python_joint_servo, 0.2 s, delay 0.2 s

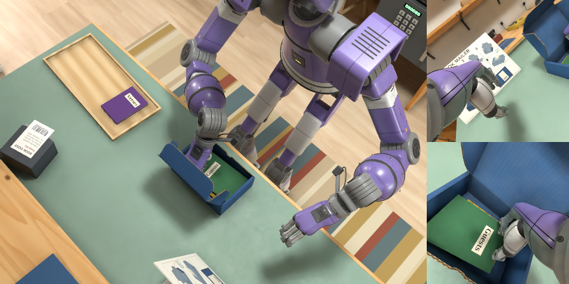R joints 50 16 -51 107 15 -95 47, 414 -11 771, -29 -3 -96, 95 10 -30, 8, tips 4 12 125, 19 35 72, 6 36 72, -13 68 122. L joints 11 37 28 126 60 -72 -15, 418 336 907, 20 -7 -98, -92 33 -21, 52, tips 15 -13 124, 21 -80 125, 4 -80 125, -13 -81 121. Torso joints 430. Base. Camera 961 435 2167, -40 -30 -87, -70 71 7
right.servo_j([0.870, 0.277, -0.882, 1.864, 0.255, -1.662, 0.820])
right.gripper.move(0.008)
right.move_thumb(0.004, 0.012, 0.125)
right.move_index(0.019, 0.035, 0.072)
right.move_middle(0.006, 0.036, 0.072)
right.move_ring(-0.013, 0.068, 0.122)
left.servo_j([0.192, 0.642, 0.488, 2.197, 1.039, -1.252, -0.268])
left.gripper.move(0.052)
left.move_thumb(0.015, -0.013, 0.124)
left.move_index(0.021, -0.080, 0.125)
left.move_middle(0.004, -0.080, 0.125)
left.move_ring(-0.013, -0.081, 0.121)
torso.move(0.430)
base.move(0.000, 0.000, 0.000)

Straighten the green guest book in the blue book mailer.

right.servo_j([0.811, 0.330, -0.918, 2.001, 0.120, -1.619, 0.878])
right.gripper.move(0.080)
right.move_thumb(0.014, -0.006, 0.124)
right.move_index(0.021, 0.095, 0.126)
right.move_middle(0.004, 0.099, 0.125)
right.move_ring(-0.012, 0.105, 0.120)
left.move_index(0.021, -0.081, 0.125)
